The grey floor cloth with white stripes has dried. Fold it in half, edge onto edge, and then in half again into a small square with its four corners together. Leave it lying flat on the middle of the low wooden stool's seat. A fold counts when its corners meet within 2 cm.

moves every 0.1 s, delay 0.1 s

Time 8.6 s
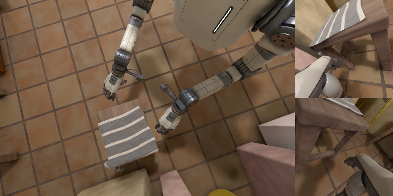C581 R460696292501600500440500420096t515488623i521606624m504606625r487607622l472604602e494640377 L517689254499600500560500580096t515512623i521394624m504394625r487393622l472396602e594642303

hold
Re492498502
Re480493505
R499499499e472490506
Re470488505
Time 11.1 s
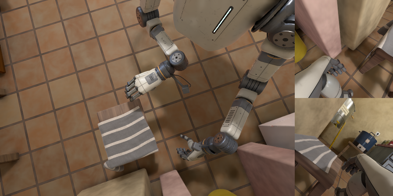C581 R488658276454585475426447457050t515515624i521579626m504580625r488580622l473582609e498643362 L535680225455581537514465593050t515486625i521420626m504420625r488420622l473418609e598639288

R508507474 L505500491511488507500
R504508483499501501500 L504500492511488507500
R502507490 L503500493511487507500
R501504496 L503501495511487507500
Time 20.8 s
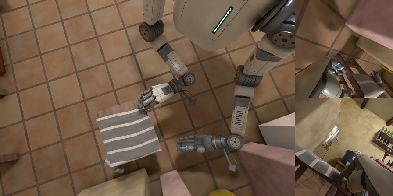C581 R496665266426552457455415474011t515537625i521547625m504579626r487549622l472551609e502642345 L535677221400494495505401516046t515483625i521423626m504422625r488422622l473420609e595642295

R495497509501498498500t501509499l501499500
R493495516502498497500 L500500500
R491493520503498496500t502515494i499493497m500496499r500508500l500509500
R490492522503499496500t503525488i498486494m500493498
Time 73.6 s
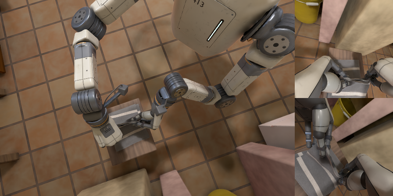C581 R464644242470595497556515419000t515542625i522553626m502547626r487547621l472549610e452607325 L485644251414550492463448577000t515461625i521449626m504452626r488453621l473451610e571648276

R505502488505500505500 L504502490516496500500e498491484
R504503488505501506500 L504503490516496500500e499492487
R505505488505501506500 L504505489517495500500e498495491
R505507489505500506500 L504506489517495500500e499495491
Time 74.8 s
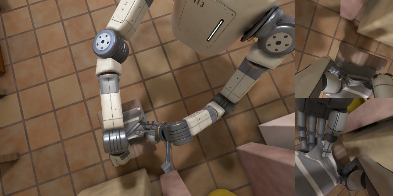C581 R469654229449584518548545425000t515542625i522553626m502547626r487547621l472549610e474601302 L490653238414549512453414518000t515461625i521449626m504452626r488453621l473451610e569642267

R501507496502500502500 L502506495505499500500
R501505497 L501504496503499500500
R501503498 L501503498
hold
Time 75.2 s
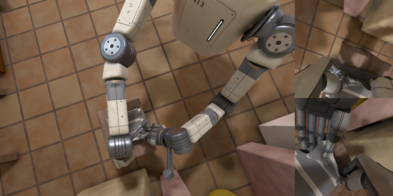C581 R469656227447582520547548426000t515542625i522553626m502547626r487547621l472549610e478600300 L490655237413548514453412511000t515461625i521449626m504452626r488453621l473451610e569642266

hold
hold
hold
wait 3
R498494504499500499500e488496505 L499494504497501500500
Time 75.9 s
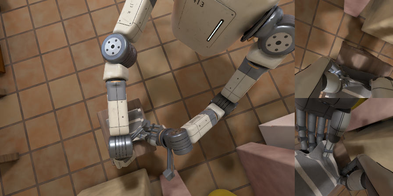C581 R470656227447583520547548426000t515542625i522553626m502547626r487547621l472549610e478600300 L490656236413548513453413511000t515460625i521449626m504452626r488453621l473451610e569642266

R496487509497500498500e474494512 L497487509493502500500
R494480515496500496500 L495481514489503500500
R492476520495499494500 L493476518486504500500
R491473523494499493500 L492474520484504501500e497496495
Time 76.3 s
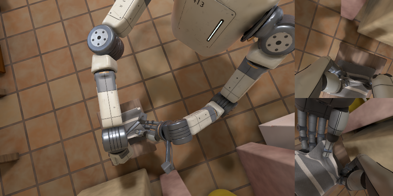C581 R467649233452586514550541424000t515542625i522553626m502547626r487547621l472549610e465598308 L488648242414550509454416527000t515460625i521449626m504452626r488453621l473451610e568642267

R491474524494500492500 L492475521483504501500e500493489
R490475524494500492500 L493478522483504501500e497492490
R490476524494500492500 L492479522483505501500
R491478524494500493500 L492480522483505501500
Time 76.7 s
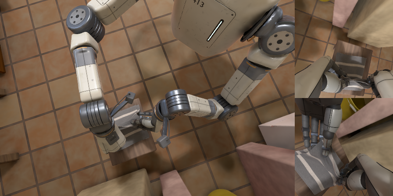C581 R464639242461592506554529421000t515542625i522553626m502547626r487547621l472549610e454597318 L486639250414550502457424548000t515461625i521449626m504452626r488453621l473451610e567640263

R491481523495500493500 L492483521484504501500
R490486524496500494500 L492488522487504501500
R491492523497500496500 L492493521491503500500
R493501520 L493501519495501500500
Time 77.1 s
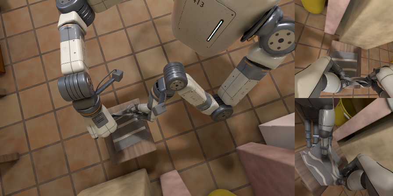C581 R461632252469595499556517419000t515542625i522553626m502547626r487547621l472549610e446597332 L482632260413549496461436566000t515460625i521449626m504452626r488453621l473451610e562638263

R495509515 L495509515
R498515504502500501500 L498515505503499500500
R502517493503500503500 L502517494508499500500
R507520482505500505500 L506519485512498499500e516505499
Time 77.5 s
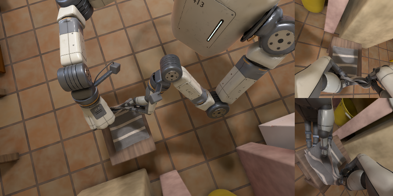C581 R459636256469595500556518419000t515542625i522553626m502547626r487547621l472549610e444599338 L481637264413549496461436566000t515460625i521449626m504452626r488453621l473451610e560639266

R510520475506501506500 L508519480515496499500e517504498
R511518474506500507500 L508517478517495499500
R510516475506500508500 L507516479518495499500
R509515478506500508500 L507515481518496499500
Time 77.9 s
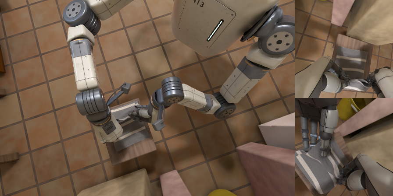C581 R463645246460591508554530421000t515542625i522553626m502547626r487547621l472549610e450600326 L484644256414550503457423547000t515460625i521449626m504452626r488453621l473451610e566641266

R508514481506500507500 L506513484517496499500
R506512485506500507500 L505510487517495499500
R505509488505500507500 L504509489516495499500
R503506491504500506500 L503507492513497500500
